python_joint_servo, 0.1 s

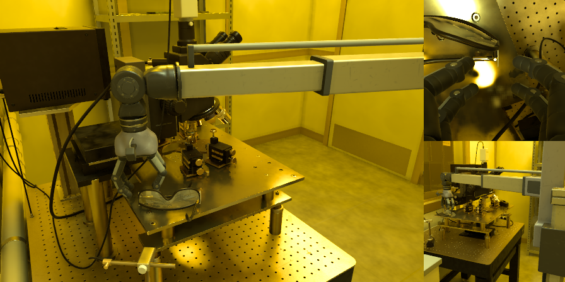R joints -70 284 295 0 -91 4, 415 990 1015, -1 -1 -100, 41 91 -1, 43, tips 19 -30 147, 18 29 147, -18 29 146, -18 -29 147. Torso joints 930. Camera -242 1179 1406, 80 -46 -38, -51 -86 -1
arm.servo_j([-1.216, 0.284, 0.295, 0.008, -1.584, 0.065])
arm.gripper.move(0.043)
arm.move_thumb(0.019, -0.030, 0.147)
arm.move_index(0.018, 0.029, 0.147)
arm.move_middle(-0.018, 0.029, 0.146)
arm.move_ring(-0.018, -0.029, 0.147)
torso.move(0.930)

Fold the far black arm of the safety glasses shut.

arm.servo_j([-1.217, 0.283, 0.295, 0.000, -1.575, 0.066])
arm.gripper.move(0.044)
arm.move_thumb(0.018, -0.031, 0.148)
torso.move(0.949)
